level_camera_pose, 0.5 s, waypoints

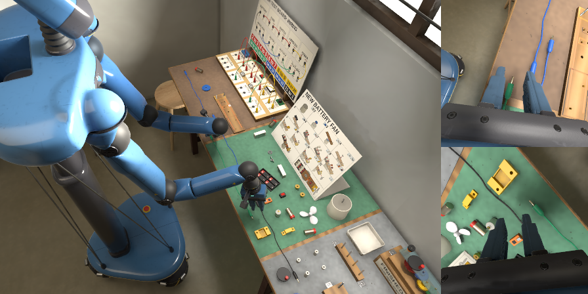R 157 1234 634, 23 96 -14, -94 26 22, 25. L -53 1273 1084, -24 77 59, 86 -11 50, 30. Base. Camera 1339, 0 80 61, 100 0 0
R539809408523596486406526522025 L487818521476577559586489550030 B500500500

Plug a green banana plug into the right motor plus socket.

R540809408523596486406526522025 L489822517470564571592500538030
